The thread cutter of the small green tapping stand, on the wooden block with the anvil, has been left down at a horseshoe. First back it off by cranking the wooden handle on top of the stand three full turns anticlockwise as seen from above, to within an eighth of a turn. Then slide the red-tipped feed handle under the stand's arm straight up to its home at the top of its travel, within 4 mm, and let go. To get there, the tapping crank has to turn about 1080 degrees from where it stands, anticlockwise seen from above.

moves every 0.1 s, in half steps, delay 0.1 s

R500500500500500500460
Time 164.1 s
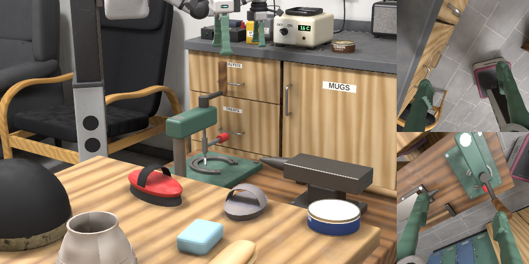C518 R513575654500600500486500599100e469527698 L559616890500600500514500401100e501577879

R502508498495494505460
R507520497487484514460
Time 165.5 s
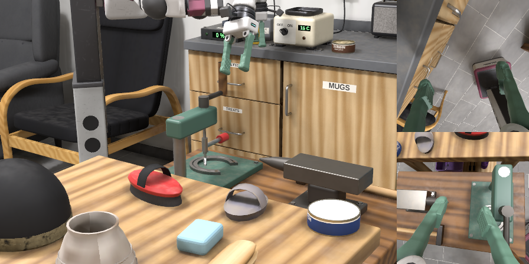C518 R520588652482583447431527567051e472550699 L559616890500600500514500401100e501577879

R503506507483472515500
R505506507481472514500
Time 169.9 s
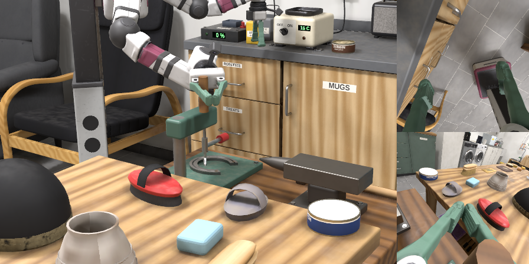C518 R508600625509524403400501491000e448570703 L558615890500600500514500401100e501577879

R591498581
R571496599
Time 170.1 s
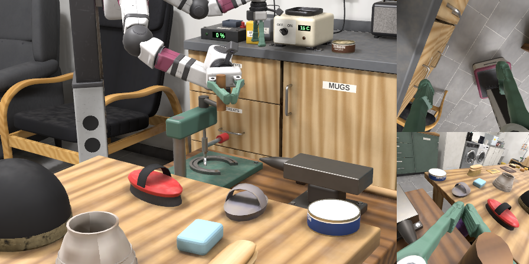C518 R521600633510525404400500490000e460578708 L559616890500600500514500401100e501577880

R542494607
R517496612
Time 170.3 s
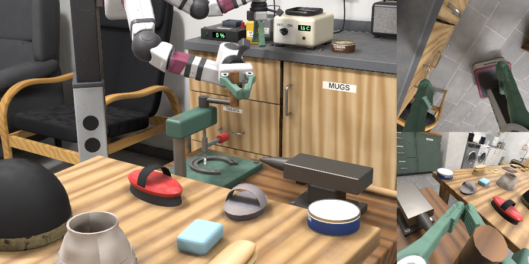C518 R526600641510524404401500490000e462581710 L559616890500600500514500401100e501577880

R488498610
R467498605
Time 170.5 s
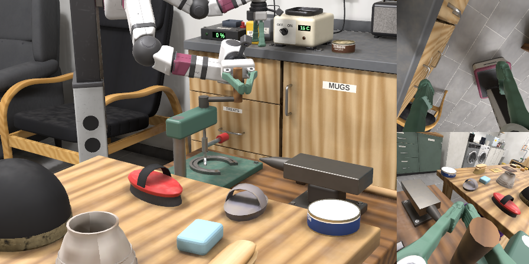C518 R527600653510524404401500490000e462585713 L558616890500600500514500401100e501577880

R442498598
R422496583
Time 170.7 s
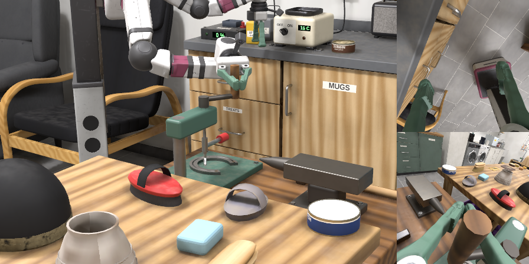C518 R523600663510524404401500490000e459589716 L559616890500600500514500401100e501577879

R401496558
R382496533
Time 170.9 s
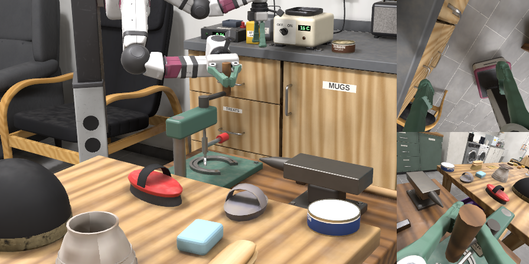C518 R516600672511524404401500489000e452592719 L559616890500600500514500401100e501577880

R370498502
R373500474 L493494494
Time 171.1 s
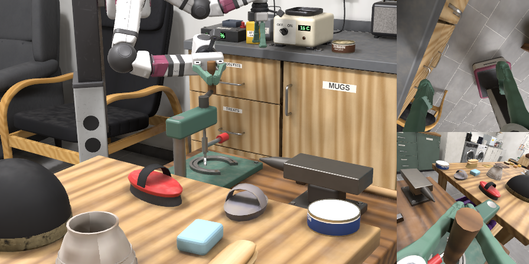C518 R504599675510524403400500490000e442591719 L559617891499600500514500401100e501577880

R388500451
R408502435
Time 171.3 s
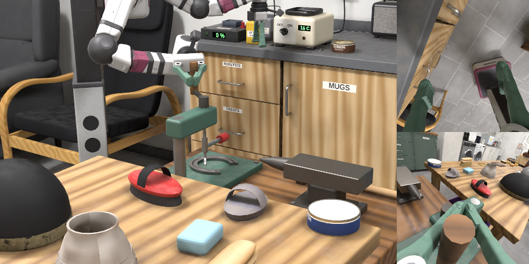C518 R491599671509524403400501491000e430584715 L559616890500600500514500401100e501577879

R430500419 L500500502
R449500405 L498500502
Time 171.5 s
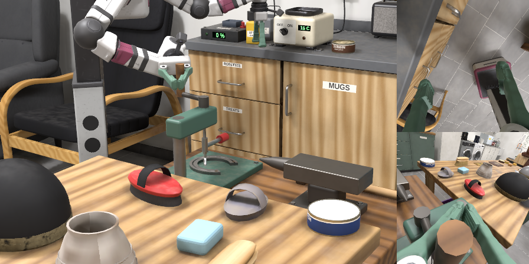C518 R482599663509524403400500491000e422571710 L559616890500600500514500401100e501577879

R472500394 L496498501
R495502389
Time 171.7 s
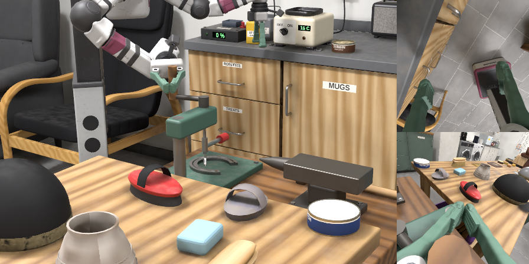C518 R478599653509523403400500491000e421558704 L559616890500600500514500401100e501577879

R527504391
R559504398
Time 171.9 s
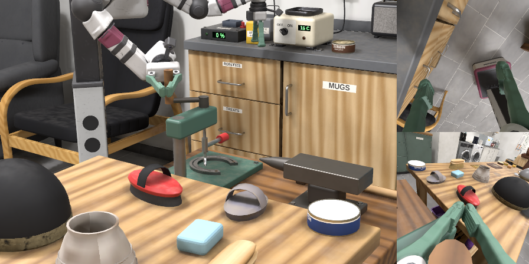C518 R478599642509523403400500491000e424552701 L558616890500600500514500401100e501577879

R583504415 L507502497
R597502439
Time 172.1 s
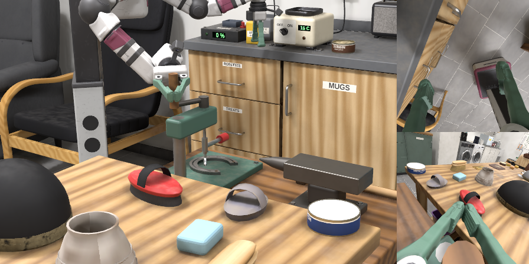C518 R485599631509523403400500491000e429553700 L558616890500600500514500401100e501577879

R604502465 L502500500
R604502483
